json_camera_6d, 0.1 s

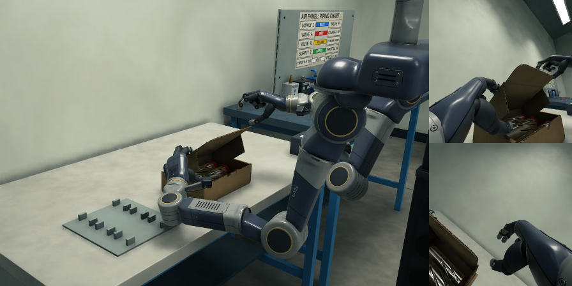R 109 -97 1508, -75 54 38, -61 -79 -5, 45, tips 15 17 125, 24 77 125, 6 77 125, -10 40 66, -22 39 59. L -64 67 1368, 37 3 93, 38 91 -18, 69, tips 15 -5 124, 24 -90 126, 6 -89 125, -10 -40 66, -21 -39 59. Base. Camera 610, 4 -95 -31
{"right": {"position": [0.109, -0.097, 1.508], "rotation": [-0.274, 0.272, -0.922, -0.606, -0.794, -0.054], "gripper": 0.045, "thumb": [0.015, 0.017, 0.125], "index": [0.024, 0.077, 0.125], "middle": [0.006, 0.077, 0.125], "ring": [-0.010, 0.040, 0.066], "little": [-0.022, 0.039, 0.059]}, "left": {"position": [-0.064, 0.067, 1.368], "rotation": [0.848, -0.423, -0.320, 0.383, 0.906, -0.183], "gripper": 0.069, "thumb": [0.015, -0.005, 0.124], "index": [0.024, -0.090, 0.126], "middle": [0.006, -0.089, 0.125], "ring": [-0.010, -0.040, 0.066], "little": [-0.021, -0.039, 0.059]}, "base": [0.000, 0.000, 0.000]}

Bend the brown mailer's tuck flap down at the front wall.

{"right": {"position": [0.095, -0.098, 1.483], "rotation": [-0.314, 0.284, -0.906, -0.608, -0.793, -0.038], "gripper": 0.046, "thumb": [0.016, 0.017, 0.125], "index": [0.024, 0.077, 0.125], "middle": [0.006, 0.077, 0.125], "ring": [-0.010, 0.040, 0.066], "little": [-0.021, 0.039, 0.059]}, "left": {"position": [-0.064, 0.068, 1.369], "rotation": [0.850, -0.421, -0.317, 0.380, 0.906, -0.187], "gripper": 0.065, "thumb": [0.015, -0.006, 0.124], "index": [0.024, -0.085, 0.126], "middle": [0.006, -0.086, 0.125], "ring": [-0.010, -0.040, 0.066], "little": [-0.021, -0.039, 0.059]}, "base": [0.000, 0.000, 0.000]}
